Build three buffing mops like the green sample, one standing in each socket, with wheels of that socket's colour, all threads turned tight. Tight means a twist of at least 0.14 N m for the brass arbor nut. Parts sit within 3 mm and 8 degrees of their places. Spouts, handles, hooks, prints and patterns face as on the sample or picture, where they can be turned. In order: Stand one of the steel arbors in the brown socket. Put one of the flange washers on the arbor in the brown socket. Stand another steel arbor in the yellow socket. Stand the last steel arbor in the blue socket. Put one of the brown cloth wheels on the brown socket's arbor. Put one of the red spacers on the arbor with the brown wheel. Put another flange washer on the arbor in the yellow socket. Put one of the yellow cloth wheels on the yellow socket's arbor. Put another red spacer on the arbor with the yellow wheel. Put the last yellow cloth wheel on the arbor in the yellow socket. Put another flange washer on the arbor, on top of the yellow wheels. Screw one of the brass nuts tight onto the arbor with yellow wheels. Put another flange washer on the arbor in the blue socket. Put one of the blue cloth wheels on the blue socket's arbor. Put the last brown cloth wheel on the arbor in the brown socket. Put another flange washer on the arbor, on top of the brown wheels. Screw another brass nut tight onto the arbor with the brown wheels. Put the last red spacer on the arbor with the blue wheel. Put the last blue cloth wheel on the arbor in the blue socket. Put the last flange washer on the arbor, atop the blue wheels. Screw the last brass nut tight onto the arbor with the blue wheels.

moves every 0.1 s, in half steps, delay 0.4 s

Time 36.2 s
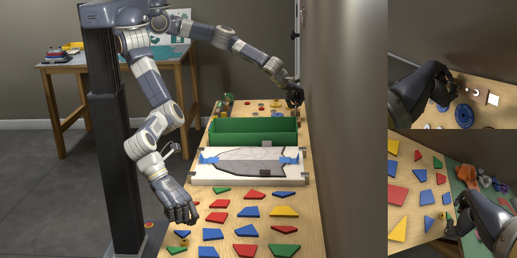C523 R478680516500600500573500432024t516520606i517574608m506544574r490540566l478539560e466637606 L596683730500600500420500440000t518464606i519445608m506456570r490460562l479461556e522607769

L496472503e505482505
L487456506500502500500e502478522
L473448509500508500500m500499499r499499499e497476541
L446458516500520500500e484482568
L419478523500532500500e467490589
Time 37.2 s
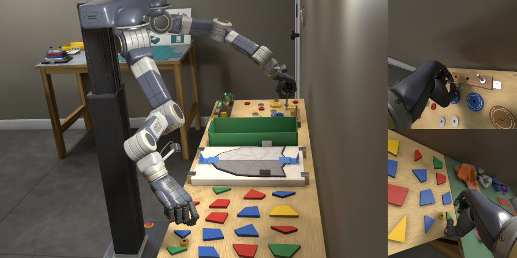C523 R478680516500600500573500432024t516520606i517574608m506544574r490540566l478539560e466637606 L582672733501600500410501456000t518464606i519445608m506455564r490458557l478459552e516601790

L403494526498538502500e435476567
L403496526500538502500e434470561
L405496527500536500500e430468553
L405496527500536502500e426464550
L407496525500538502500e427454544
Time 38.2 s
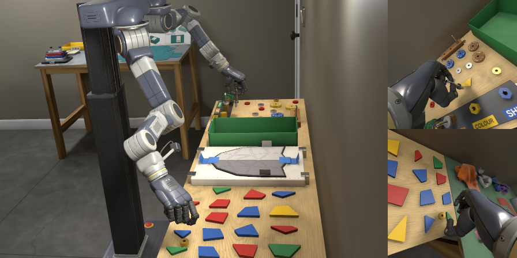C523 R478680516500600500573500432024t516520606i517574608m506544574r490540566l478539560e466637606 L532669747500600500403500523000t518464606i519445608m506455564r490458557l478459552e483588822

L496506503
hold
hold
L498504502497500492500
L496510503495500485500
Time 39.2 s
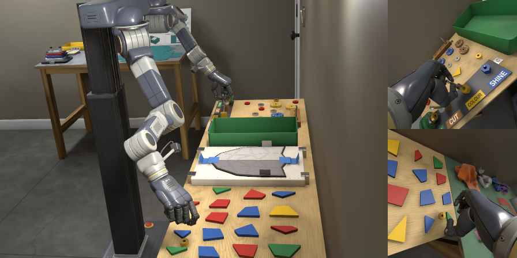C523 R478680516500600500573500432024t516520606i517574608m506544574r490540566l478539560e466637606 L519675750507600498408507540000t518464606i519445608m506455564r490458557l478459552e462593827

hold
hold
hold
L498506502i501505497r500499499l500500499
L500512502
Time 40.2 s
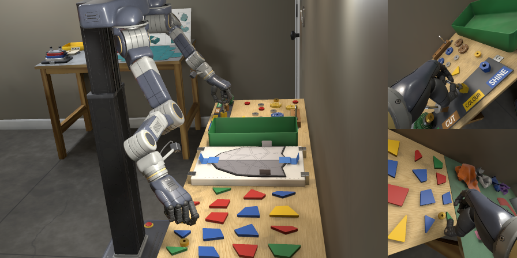C523 R478680516500600500573500432024t516520606i517574608m506544574r490540566l478539560e466637606 L519680750508600498409508540000t518464606i519445608m506455564r490458556l478459551e461597826

Lt501497499i501504498
Lt500499500i500501500
Lt500501500i500499500
L498498502t500502500i500498500
Lt500504501i500497499
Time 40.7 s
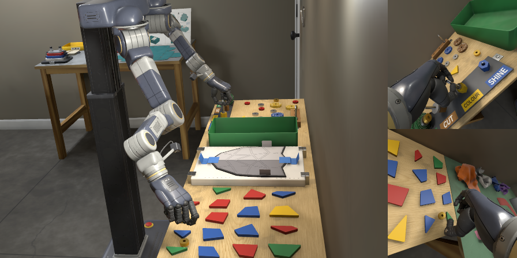C523 R478680516500600500573500432024t516520606i517574608m506544574r490540566l478539560e466637606 L519682750508600498409508540000t518464606i519445608m506455564r490457556l478459551e460599826

Lt500505501i499496499
Lt500508501i499490500m500501505r500501502l500501501
Lt500505500m500501507r500502506l501502505
Li499494500m500501507r500502506l500501504
Lt500500499m500500505r500500503l501501503
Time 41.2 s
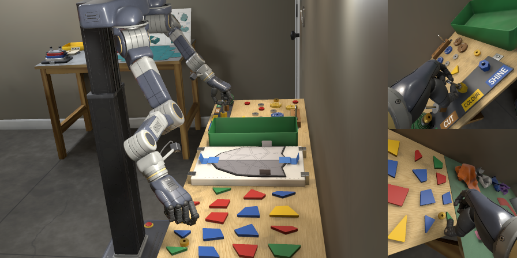C523 R478680516500600500573500432024t516520606i517574608m506544574r490540566l478539560e466637606 L519682750508600498409508540003t518467607i519443608m506455564r490457556l478459551e461598826

L498498500m500500504r500501503l500500502
L498484500r500501503
L500466500l500500502
L509446496500502500500r500500502
L525438491502504502500l501500502e561432499
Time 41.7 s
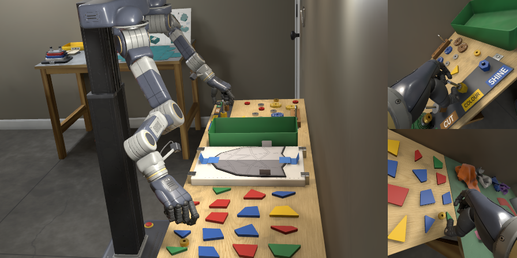C523 R478680516500600500573500432024t516520606i517574608m506544574r490540566l478539560e466637606 L519682750508600498409508540013t518473607i517433608m506457572r490459562l478461556e460598826

L553458476502508502500e599440484
L577482464500512502500
L588494460500512502500l500500501
L590496459500512502500
L588498460500512502500e597456440
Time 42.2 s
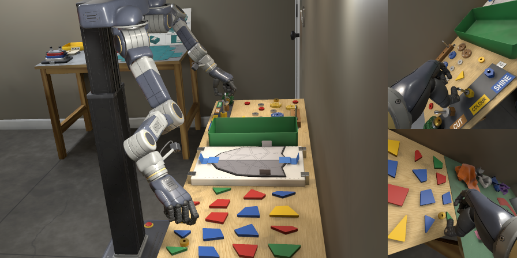C523 R477680516500600500573500432024t516520606i517574608m506544574r490540566l478539560e466637606 L525669747507600499410507543013t518472606i517433608m506457574r490460566l479461559e474585826

L586498460500512502500e589456431
L586500460500510502500e583456420
L586500460500510502500
L588500460500512502500
L582498461500512502500
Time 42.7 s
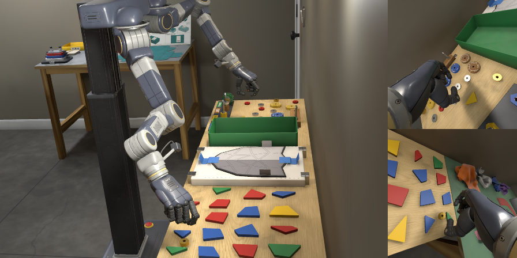C523 R478680516500600500573500432024t516520606i517574608m506544574r490540566l478539560e466637606 L548669737504600499415504552013t518472606i517433608m506457574r490460566l478461560e498576814

L558496471500508500500e541456397
L534494484500504498500e519486446
L523498494e508514490
L520500496500502500500e504536520
L517502493500504502500
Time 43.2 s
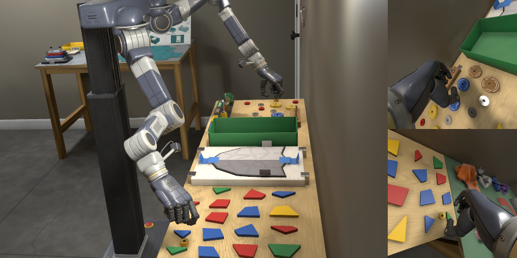C523 R478680516500600500573500432024t516520606i517574608m506544574r490540566l478539560e466637606 L572669726502600499421502561013t518472606i517433608m506457574r490460566l478461560e519560785

L519500491
L521498490500502500500
L522498488500504500500
L541502480500506500500
L562506473500508500500
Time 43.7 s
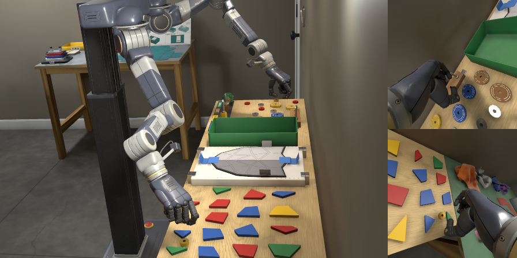C523 R478680516500600500573500432024t516520606i517574608m506544574r490540566l478539560e466637607 L579669723501600499423501563013t518472606i517433608m506457574r490460566l478461560e521564783

L555520476500508502500
L532530486
L513520496
L502504500500502498500
hold
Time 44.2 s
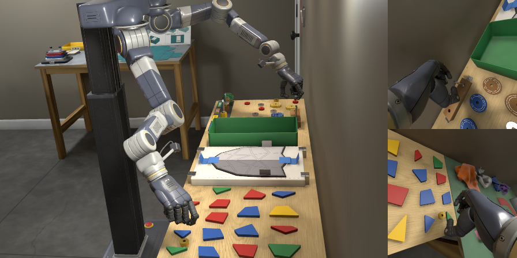C523 R477680516500600500573500432024t516520606i517574608m506544574r490540566l478539560e466637606 L591670717500600500426500567013t518472606i517433608m506457574r490460566l478461560e523580784

hold
L498510502t500497500i501503500
L498522502t500498499
L498530502t500491497i501508497m500500498r500499498l501500498e500518490
L498530502t500499499i500502499m499500500r500499500l501500500
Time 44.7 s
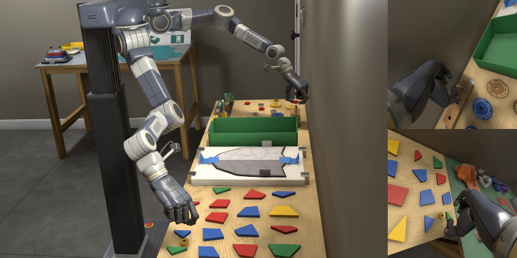C523 R477680516500600500573500432024t516520606i517574608m506544574r490540566l478539560e466637606 L594674716500600500427500569013t518472606i517433608m506457574r490460566l478461560e524588781

L496528503t501494498i501507497m500500498r500500499l500500499
L496524503t500502502i500498502m500500501r500500501l500500501
L498514502t500499500i500503500l500501500
Lt499503502i499497502m500500502r500500501l500500501
hold
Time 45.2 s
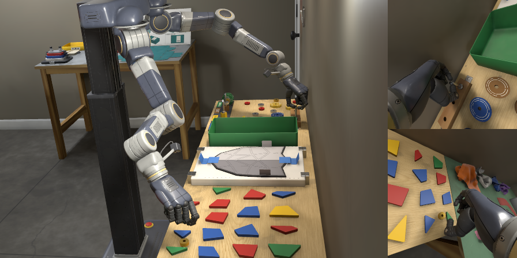C523 R478680516500600500573500432024t516520606i517574608m506544574r490540566l478539560e466637606 L594681716500600500427500569005t518467605i518439606m506457573r490459565l479461559e524592779

hold
Lt500496500i501504500
Lt500495500
Li500505500
Li500505500
hold
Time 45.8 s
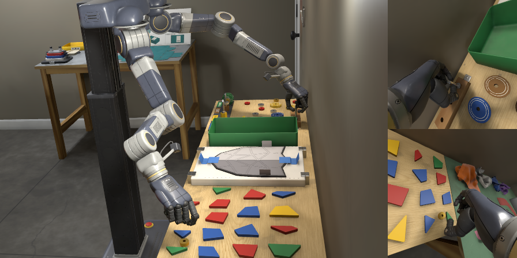C523 R478680516500600500573500432024t516520606i517574608m506544574r490540566l478539560e466637606 L594683716500600500427500569006t517468606i518438608m506457574r490460566l478461560e523595778

Lt500502499i500501499
Lt501499498i501502498m500500498r500500498l501500498
Lt501498498m500500497r500500497
Lt500496498i500503499m500500497l501500497
Li500503499m500500497r500500497
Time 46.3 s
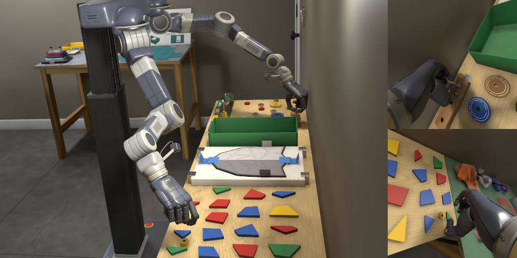C523 R478680516500600500573500432024t516520606i517574608m506544574r490540566l478539560e466637606 L594683716500600500427500569000t517465607i519444608m506457574r490460566l478461560e523595778

Lm500500497r500500497l500500498
Li501503499m500500497l500500498
Lt501496499m500500497r500500497l500500498
Lt500498499i500502499m500500497l500499498
Lt500498500i500502500r500499498
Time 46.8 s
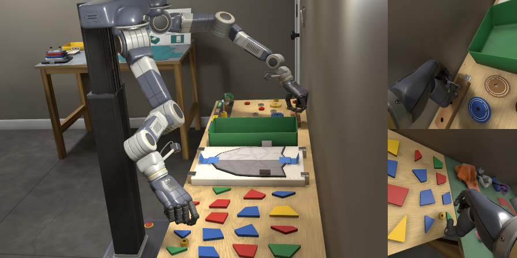C523 R478680516500600500573500432024t516520606i517574608m506544574r490540566l478539560e466637606 L594683716500600500427500569000t518464605i519445607m506457571r490460562l479461557e523595778

L498492500m500499499r500498500
L498482502m500500501
L492468503l500500501
L485452505
L465450506e500440520
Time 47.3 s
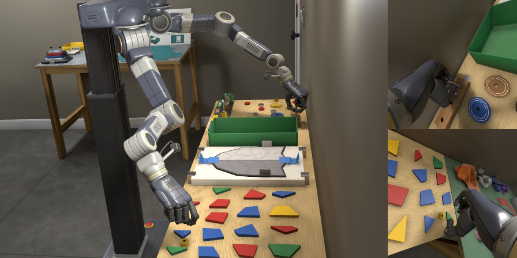C523 R478680516500600500573500432024t516520606i517574608m506544574r490540566l478539560e466637606 L594683716500600500427500569000t518464606i519445608m506456566r490459559l478460554e523595778

Re502502500 L434464508e494424523
L411480514500498500500t501497498i501503498e487432529
L403490515t501496498i501504498e481446532
L401496512m500499499r500500499l501500499e477474541
L401496512500500502500t500496498i500505497m500499498e471502552
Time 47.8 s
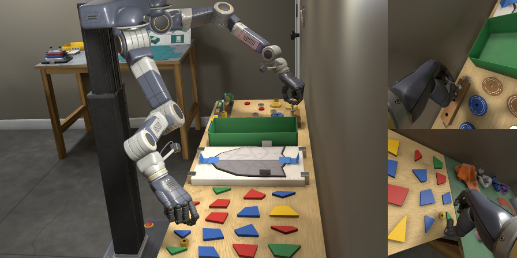C523 R478680516500600500573500432024t516520606i517574608m506544574r490540566l478539560e466637606 L589673716500600500427500569000t517464606i519445608m506457567r490458560l478460554e523585782

L401496514r500499498l500499498
L399496514m500500498
L399494512t501495498m500500498r499499498
L397496512
L397496514e450534548
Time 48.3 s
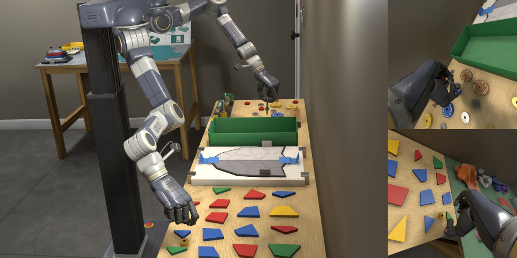C523 R478680516500600500573500432024t516520606i517574608m506544574r490540566l478539560e466637606 L562671720500600501427500568000t518464606i519445608m506456566r490458559l479460554e517573793

L399496514e449530544
L403498513e449534535
L415502511e452536529
L430510508e461536519
L452520506e470534512
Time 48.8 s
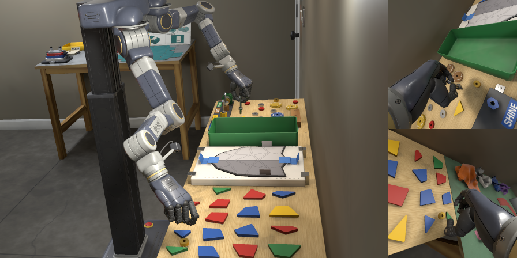C523 R478680516500600500573500432024t516520606i517574608m506544574r490540566l478539560e466637606 L534670723500600500427500568000t518464606i519445608m507456564r489457557l478459552e502585811

L474524505e481528505
L488516502e494514501
Le500502502
hold
hold
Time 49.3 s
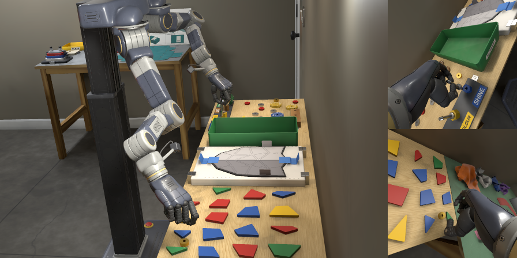C523 R478680516500600500573500432024t516520606i517574608m506544574r490540566l478539560e466637606 L515672725500600500427500568000t518464606i519445608m507456564r489457557l478459552e489596818

L498504500493500495500
L498510500486500490500
L498512500
L498512502
L498514500
L498514500498500498500
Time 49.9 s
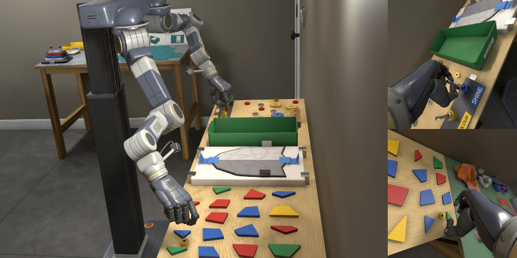C523 R478680516500600500573500432024t516520606i517574608m506544574r490540566l478539560e466637606 L515675725502600497427504568000t518464606i519445608m507456564r489457557l478459552e482601820

L498508502
L498502502500500500500t501496499l500500499
hold
hold
L500504502
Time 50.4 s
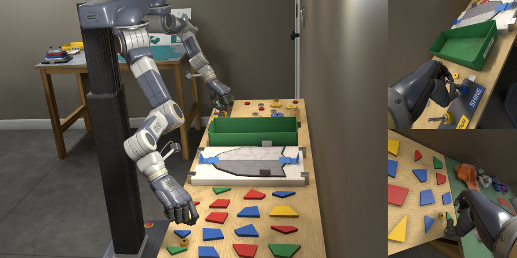C523 R478680516500600500573500432024t516520606i517574608m506544574r490540566l478539560e466637606 L515678725504600494427508568000t518464606i519445608m507456564r489457557l478459552e480604820

L498512502
L498514500
L498512500
L498508502
hold
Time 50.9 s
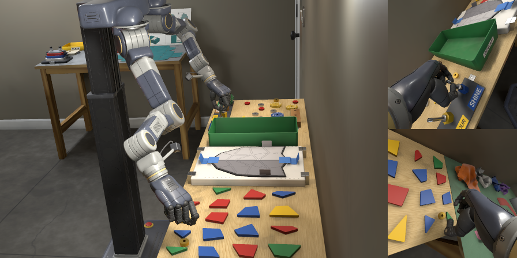C523 R478680516500600500573500432024t516520606i517574608m506544574r490540566l478539560e466637606 L515679725504600494427507568000t518464607i519445608m507456564r489457557l478459551e480605820

hold
Lt500498499i500502499
Lt500500501i500501500
Lt500502500i500498500
Lt500503500i500497500
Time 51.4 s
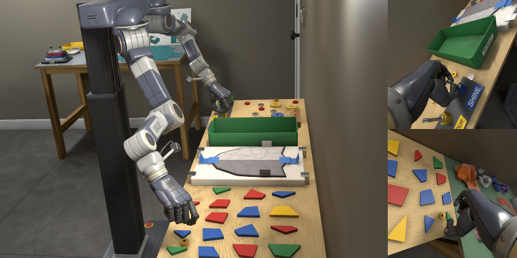C523 R478680516500600500573500432024t516520606i517574608m506544574r490540566l478539560e466637606 L515682725504600494427508568000t518464607i519445608m507456564r489457557l478459551e479607819

Lt500504501i499496500
Lt500507500i499491500m500501503r500500502l500500501
Lt499514501i498484500m500501506r500502503l501501504
Lt498517504i497478505m500501507r500501503l501501503
Lt496516509i497480510m500500506r501503504l501502505
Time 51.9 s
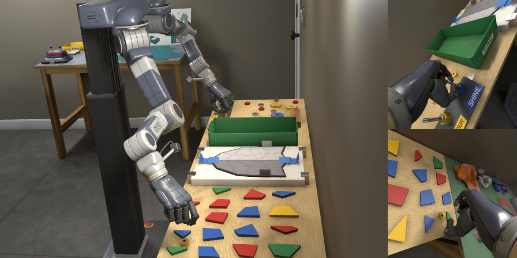C523 R478680516500600500573500432024t516520606i517574608m506544574r490540566l478539560e466637606 L515682725504600494427507568002t518466607i519443608m507456564r489457557l478459551e479607819

Lt497511508m500500504r501502504
Lm500500503l501501504
Lt499504502r500500502
L498490500t500502501r500500502
L498476500t501501500l500500501
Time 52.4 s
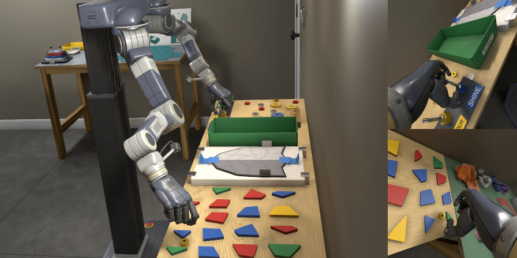C523 R478680516500600500573500432024t516520606i517574608m506544574r490540566l478539560e466637606 L515682725504600494427507568035t515486614i515417616m507457572r490460561l478461556e479607819

L502458502r500500502
L510442500500502502500e539438503
L531450492501506504500e567424488
L562478483501508504500e584432469
L581506477501510506500
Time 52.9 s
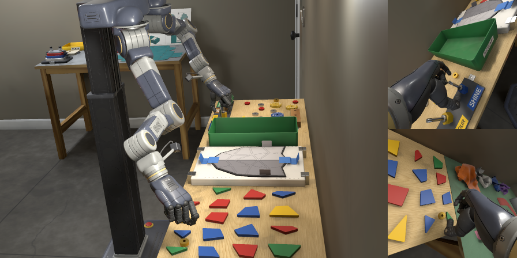C523 R478680516500600500573500432024t516520606i517574608m506544574r490540566l478539560e466637606 L515678725504600494427508568041t515491617i514415618m507457574r491461565l479461559e480605820

L583528475499510506500
L581540477499510504500
L580544480499510504500
L574544481499510506500
L568546482501510504500
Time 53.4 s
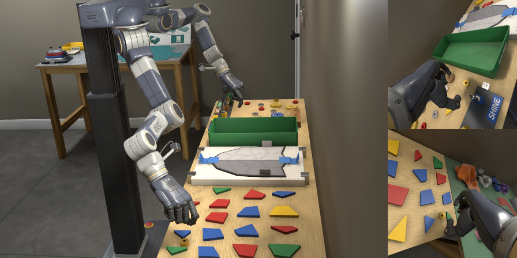C523 R478680516500600500573500432024t516520606i517574608m506544574r490540566l478539560e466637606 L530672721499600495432504573041t515492617i514415618m507457574r491460566l479461560e498588814

L554544486500506502500
L533540492500504502500
L514528498
L502512502
hold
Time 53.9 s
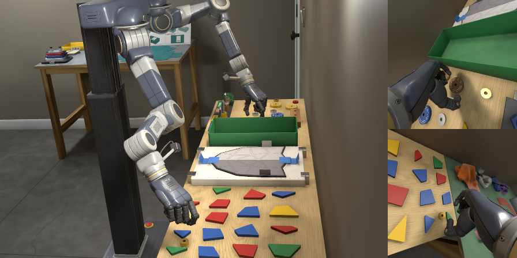C523 R478680516500600500573500432024t516520606i517574608m506544574r490540566l478539560e466637607 L551685715494600495439500579041t515492617i514415618m507457574r491460566l479461560e519577790

L496500503
hold
L498506500
L498514502
L496520503
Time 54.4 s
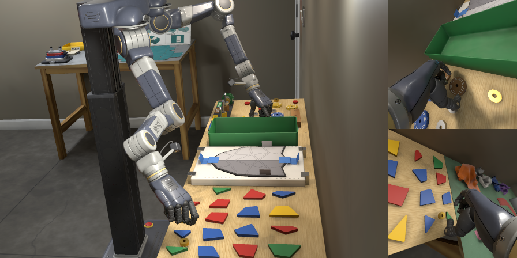C523 R477680516500600500573500432024t516520606i517574608m506544574r490540566l478539560e466637606 L554690714493600495440500580041t515492617i514415618m507457574r491460566l479461560e524577780

L496522503
L499518504
L498512502
L498506502
hold
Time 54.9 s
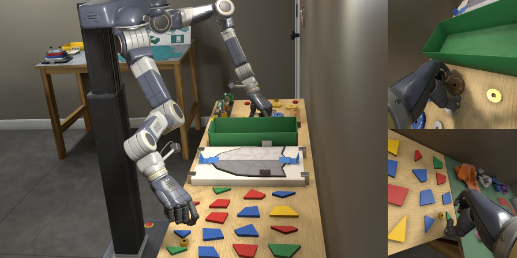C523 R478680516500600500573500432024t516520606i517574608m506544574r490540566l478539560e466637606 L554694714493600495440500580041t515492617i514415618m507457574r491460566l479461560e524580781

hold
L498502500t500498497i501504494
L498506500t500495493i501505493
L496506503t500495493i500504493
L498504502t501495493i501504494
L498502502t500500501i500501500
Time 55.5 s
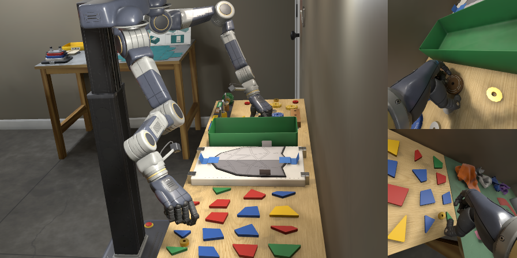C523 R478680516500600500573500432024t516520606i517574608m506544574r490540566l478539560e466637606 L554696714493600495440500580041t515491616i515415618m507457574r491460566l479461560e524583781

Lt500498502i500503501m500500499r499499499l500500499
Lt499496503i500505502m500500497r500500497l501500497
hold
Lt500495499i501505499m500500497r500500497
Lm500500497r500500497l501500497
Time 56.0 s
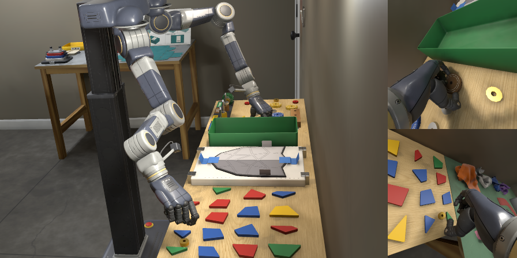C523 R478680516500600500573500432024t516520606i517574608m506544574r490540566l478539560e466637606 L554698714493600495440500580034t516487610i515420610m507457574r491460566l479461560e524585781

L498498500m500500497r500500497
L498488500m500500497r500500497
L496474503m500500497r500500497l500500498
L496456509498492500500
L491444518498482500500m500500497r499499498l500499498
L475446543500474500500e443512602
